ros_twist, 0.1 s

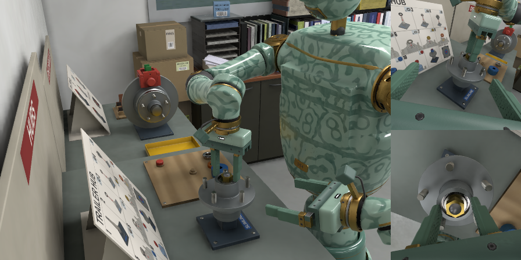R 445 57 163, 0 1 -100, 52 -85 -1, 46. L 417 253 203, 39 -90 -18, -92 -40 0, 110. Base. Camera 862 765 664, -39 -82 -42, -90 44 -4

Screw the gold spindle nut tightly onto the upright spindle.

right_twist: {linear: {x: -0.004, y: 0.002, z: -0.001}, angular: {x: -0.05, y: -0.01, z: 2.17}}
right_gripper: {position: 0.046}
left_twist: {linear: {x: 0.000, y: 0.000, z: 0.000}, angular: {x: 0.00, y: 0.00, z: 0.00}}
left_gripper: {position: 0.110}
cmd_vel: {linear: {x: 0.000, y: 0.000}, angular: {z: 0.00}}
